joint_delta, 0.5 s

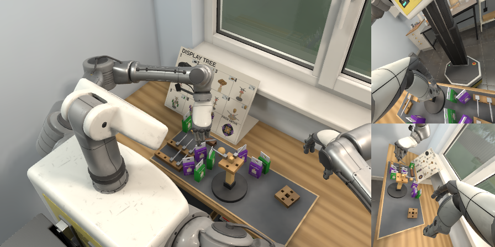R joints 49 76 -45 128 80 -57 13, 569 -242 352, 0 0 -100, 64 77 0, 81, tips 11 2 134, 26 100 135, 7 100 135, -11 44 71. L joints 59 51 -59 105 113 -85 -80, 516 156 226, -1 -1 -100, 78 63 -1, 2, tips 16 -38 134, 17 -63 135, 7 -48 68, -11 -47 60. Torso joints 862. Base. Camera -141 -380 1192, 51 47 -72, 63 -77 -5

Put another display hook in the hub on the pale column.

R499501501501500501500501t500499500i500500500m500500500r499500499 L622289457349514345340498t500488496i502513496m500500500r500501501 B500500500
